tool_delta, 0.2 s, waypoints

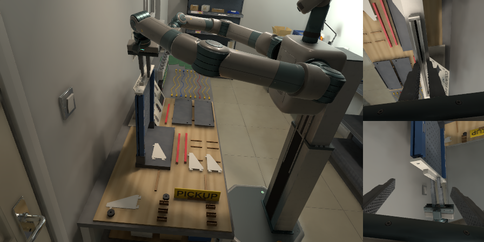R -98 361 1270, -39 47 -79, 86 -13 -50, 126. L -138 420 1074, 2 94 34, -100 0 4, 16. Base. Camera 861, 4 53 85, 100 -7 0

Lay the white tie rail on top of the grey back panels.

R500500500500500500500 L502499506500500500484 B500500500
